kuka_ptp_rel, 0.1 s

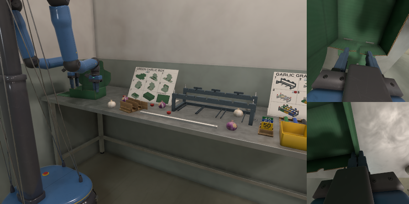R joints -19 6 88 0 -94 10, 447 -88 71, 0 0 -100, 16 -99 0, 9. L joints -7 4 92 0 -95 -75, 463 166 81, 2 0 -100, -99 -14 -2, 49. Torso joints 822. Base. Camera -746 -1230 435, 85 45 -27, 47 -88 1

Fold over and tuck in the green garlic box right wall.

R: PTP_REL {A1 0.02, A2 0.08, A3 -0.39, A4 0.00, A5 0.29, A6 -0.02}
R: GRIP(0.0)
L: PTP_REL {A1 0.01, A2 0.06, A3 -0.08, A4 0.01, A5 0.00, A6 -0.01}
L: GRIP(49.8)
